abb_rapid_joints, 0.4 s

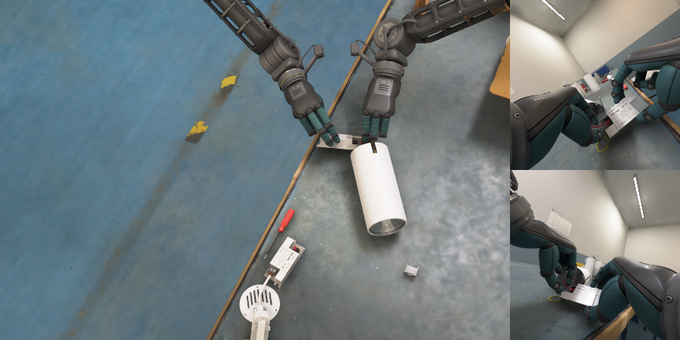R joints 39 5 -97 63 -85 -35 158, 471 211 33, 35 70 -63, 66 29 69, 34, tips 15 22 124, 24 71 125, 7 71 125, -10 43 56. L joints 25 61 -84 111 -41 -65 117, 452 287 37, 51 8 -86, -84 -16 -51, 4, tips 15 -33 125, 16 -61 125, 7 -44 74, -10 -40 66. Torso joints 409. Base. Camera 1242 498 1352, -42 -27 -87, -42 90 -8
T_ROB_R: MoveAbsJ [38.6,4.6,-97.1,62.6,-84.7,-34.8,157.7], vmax, fine, tool0;
T_ROB_R: g_MoveTo 34.2;
T_ROB_R: Set_thumb [15.5,22.0,124.2];
T_ROB_R: Set_index [23.6,71.4,125.5];
T_ROB_R: Set_middle [7.1,71.0,124.9];
T_ROB_R: Set_ring [-10.0,43.4,55.6];
T_ROB_L: MoveAbsJ [25.4,61.1,-83.5,110.9,-40.9,-65.4,117.2], vmax, fine, tool0;
T_ROB_L: g_MoveTo 3.7;
T_ROB_L: Set_thumb [15.4,-33.4,124.6];
T_ROB_L: Set_index [15.6,-60.6,125.2];
T_ROB_L: Set_middle [6.5,-43.6,74.3];
T_ROB_L: Set_ring [-10.1,-40.4,65.9];
Set_torso [409.4];
Set_base [0.0,0.0,0.0];

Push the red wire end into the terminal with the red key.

T_ROB_R: MoveAbsJ [38.6,4.6,-97.1,62.6,-84.7,-34.8,157.6], vmax, fine, tool0;
T_ROB_R: g_MoveTo 19.0;
T_ROB_R: Set_thumb [17.9,50.9,115.2];
T_ROB_R: Set_index [21.7,55.8,121.5];
T_ROB_R: Set_middle [6.4,58.9,120.8];
T_ROB_R: Set_ring [-9.9,42.8,55.8];
T_ROB_L: MoveAbsJ [25.2,61.1,-82.3,112.0,-37.3,-66.5,117.9], vmax, fine, tool0;
T_ROB_L: Set_thumb [15.3,-33.4,124.6];
T_ROB_L: Set_index [15.6,-60.9,125.2];
T_ROB_L: Set_middle [6.5,-43.5,74.3];
T_ROB_L: Set_ring [-10.2,-40.4,65.5];
Set_base [0.0,-0.1,0.0];
